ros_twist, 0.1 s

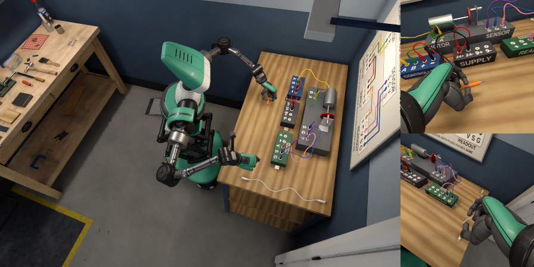R 419 -392 231, 0 35 -94, 100 -8 -3, 9, tips 18 30 107, 18 64 108, 6 44 74, -10 40 66, -22 39 60. L 545 107 51, -6 -46 -89, -100 9 2, 0, tips 17 -35 106, 19 -56 108, 7 -45 65, -10 -41 58, -22 -41 53. Base. Camera 367 -881 1347, -16 48 -86, 99 12 -11

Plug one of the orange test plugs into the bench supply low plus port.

right_twist: {linear: {x: 0.000, y: 0.000, z: 0.000}, angular: {x: 0.00, y: 0.00, z: 0.00}}
right_gripper: {position: 0.009}
right_thumb: {thumb_x: 0.000, thumb_y: 0.000, thumb_z: 0.000}
right_index: {index_x: 0.000, index_y: 0.000, index_z: 0.000}
right_middle: {middle_x: 0.000, middle_y: 0.000, middle_z: 0.000}
right_ring: {ring_x: 0.000, ring_y: 0.000, ring_z: 0.000}
right_little: {little_x: 0.000, little_y: 0.000, little_z: 0.000}
left_twist: {linear: {x: 0.000, y: 0.000, z: 0.000}, angular: {x: 0.00, y: 0.00, z: 0.00}}
left_gripper: {position: 0.000}
left_thumb: {thumb_x: 0.000, thumb_y: 0.000, thumb_z: 0.000}
left_index: {index_x: 0.000, index_y: 0.000, index_z: 0.000}
left_middle: {middle_x: 0.000, middle_y: 0.000, middle_z: 0.000}
left_ring: {ring_x: 0.000, ring_y: 0.000, ring_z: 0.000}
left_little: {little_x: 0.000, little_y: 0.000, little_z: 0.000}
cmd_vel: {linear: {x: 0.000, y: 0.000}, angular: {z: 0.00}}
